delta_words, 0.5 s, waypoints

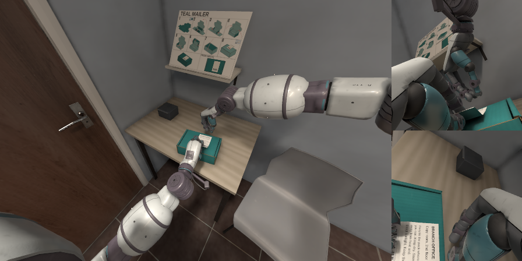R 81 524 560, 12 99 -5, -63 12 76, 8, tips 21 44 153, 30 72 155, 6 72 154. L 25 546 454, 27 58 77, -3 80 -60, 0, tips 21 -48 152, 30 -63 154, 6 -67 153. Base. Head 18 44. Camera 1426, 0 69 72, 100 0 0

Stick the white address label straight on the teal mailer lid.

R left 3 down 1 near 7 open 1t500500500i500500500m500500500 L left 1 down 1 away 1t501492497i499508497m500504498 B500500500
